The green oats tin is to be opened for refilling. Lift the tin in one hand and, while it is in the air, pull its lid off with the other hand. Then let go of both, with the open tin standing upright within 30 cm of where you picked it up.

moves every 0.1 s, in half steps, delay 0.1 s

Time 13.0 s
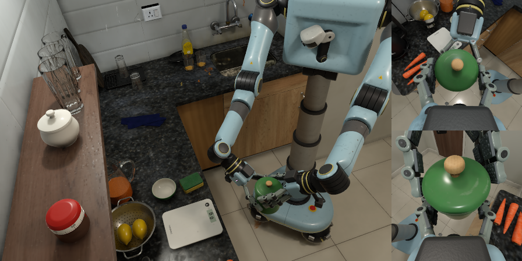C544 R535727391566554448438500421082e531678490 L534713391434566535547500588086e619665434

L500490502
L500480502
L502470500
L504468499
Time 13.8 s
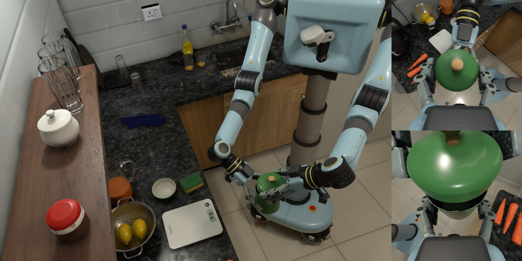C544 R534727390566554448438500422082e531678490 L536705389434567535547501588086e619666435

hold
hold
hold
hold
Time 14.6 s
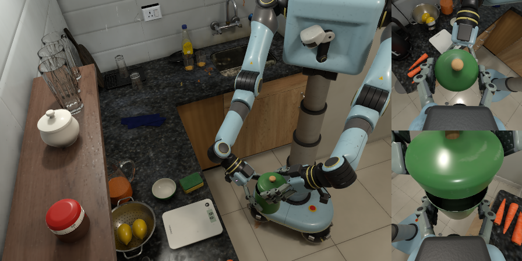C544 R534727390566554448438500422082e531678490 L536704389434567535548501588086e620666434

R474500522500518500500
R462500536500524500500
R454502553498530500500
R449504566498534500500
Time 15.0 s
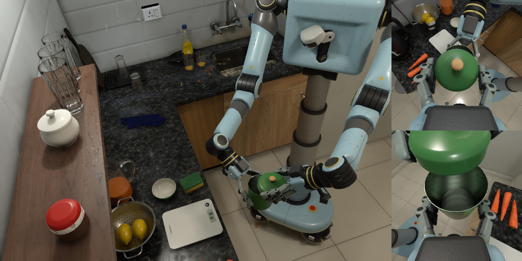C544 R528727396557555439427500432082e533688499 L536704389434567535548501588086e620666434

R447508576499536498500
R445510581500538498500
R443512583500538500500
R443512583498536500500
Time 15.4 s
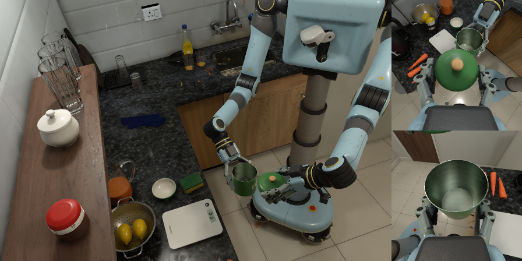C544 R514730415535555424409500458082e535704527 L536704389434567535548501588086e620666434

R443514583498536500500
R440516584500538500500
R440518584500538500500
R441520582500538500500
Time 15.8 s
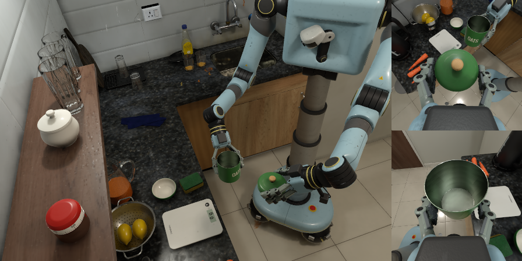C544 R504733431516555418402500481082e533708544 L536704389434567535548501588086e620666434

R441522582500538500500
R439522582500538500500
R438524584500538500500
R438526584500538502500
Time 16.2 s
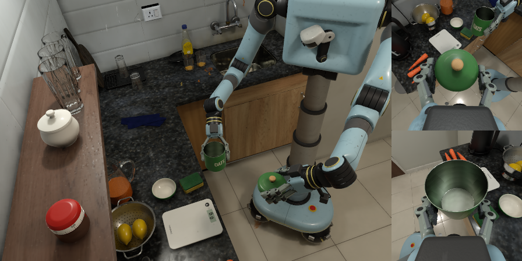C544 R491737448493555417400501509082e531706565 L536704389434567535548501588086e620666434

R438528584500538502500
R437530583500538500500
R437530583502538500500
R435532583501540502500
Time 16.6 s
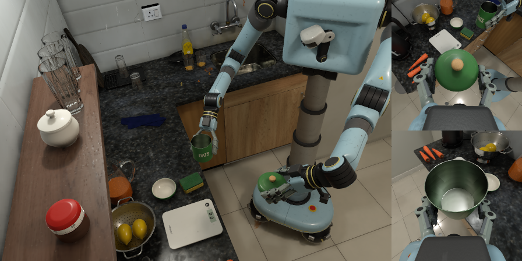C544 R478743466471555421406501535082e528701581 L536704389434567535548501588086e620666434

R434534585501540502500
R436536585500540500500
R436538585500540500500
R434538585501540502500
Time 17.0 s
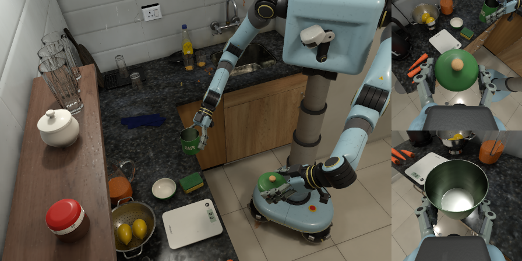C544 R465750484450555433420501560082e527696590 L536704389434567535548501588086e620666434

R434540585501540502500
R434542585502540500500 L502498500
R434544585502538500500
R437544583502538500500
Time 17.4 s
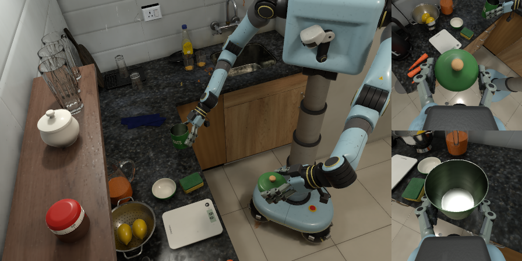C544 R451758502434555449440501580082e526694593 L536704389434567535548501588086e620666434

R442548579502538500500
R448550570502534500500
R461552552502524500500
R475550537502516500500
